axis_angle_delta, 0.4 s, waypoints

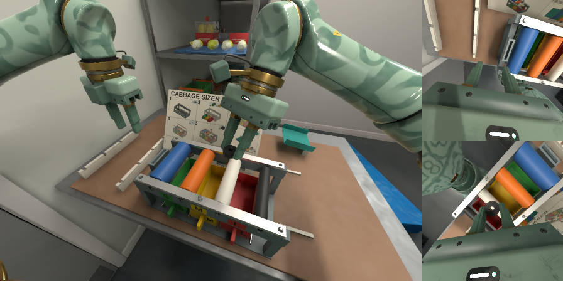R 420 53 257, -30 22 -93, 59 81 0, 29. L 420 327 260, -1 0 -100, -4 -100 0, 44. Base. Head 18 39. Camera 193 27 460, 74 24 -63, 31 -95 0

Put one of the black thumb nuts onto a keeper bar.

right position: -7.1 4.4 -2.8; rotation: 0.73 0.57 -0.37 0.3; gripper: 1.9
left position: 0.0 0.0 0.0
base: 0.0 0.0 0.0
